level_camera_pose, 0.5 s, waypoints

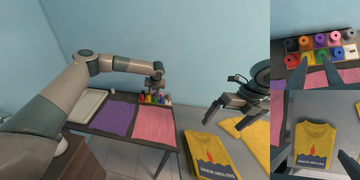R 395 372 241, 0 100 0, 98 0 -19, 128. L 138 432 548, 8 93 37, 98 0 -21, 40. Base. Head 11 36. Camera 1381, 0 58 81, 100 0 0
R599593310500600500598500481128 L534608387508593537598500479040 B500500500 E500500

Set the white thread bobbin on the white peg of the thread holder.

L484607402510593536597500474040
